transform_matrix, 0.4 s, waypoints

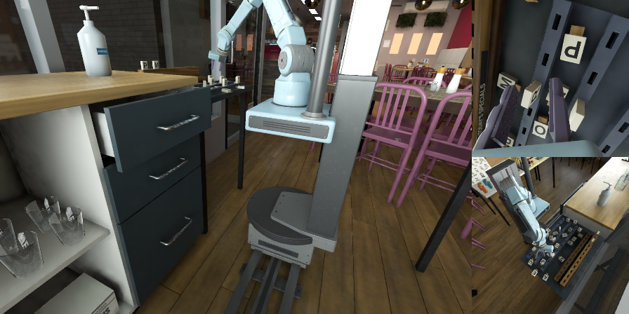R 580 -312 900, 36 -23 -90, -84 -49 -21, 37. Base. Camera -127 988 982, 37 -83 -42, -91 -42 3
matrix: 0.396 -0.844 0.362 0.580 -0.839 -0.493 -0.230 -0.312 0.372 -0.212 -0.904 0.900; gripper: 0.037
base: 0.000 0.000 0.000

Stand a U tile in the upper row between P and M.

matrix: 0.251 -0.962 0.105 0.517 -0.968 -0.252 0.008 -0.401 0.018 -0.104 -0.994 0.865
